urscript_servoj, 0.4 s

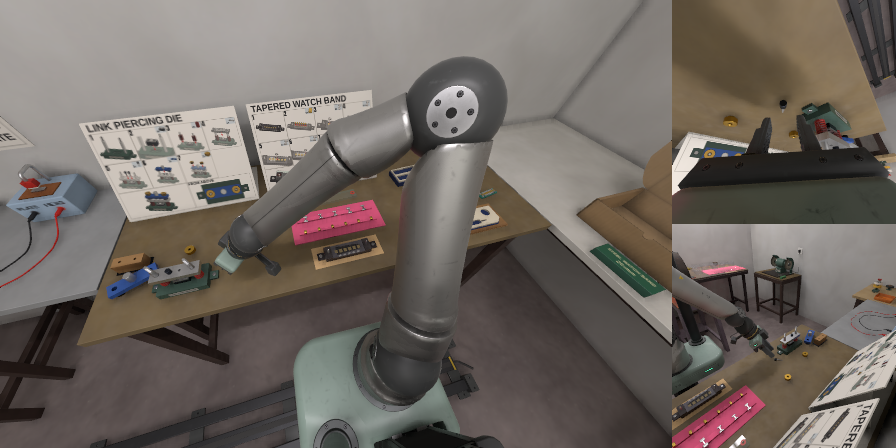R joints 25 26 78 135 -85 20 69, 363 334 58, 35 46 -82, -80 60 0, 35. Torso joints 380. Base. Camera 6 133 585, 60 -14 -79, -23 -97 0
servoj([0.4335, 0.4537, 1.3681, 2.3513, -1.4828, 0.3527, 1.2000])
rq_move(173)
set_torso([0.380])
set_base([0.000, 0.000, 0.0000])

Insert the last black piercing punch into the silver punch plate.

servoj([0.2497, 0.5014, 1.2198, 2.3384, -1.7125, 0.4402, 1.5223])
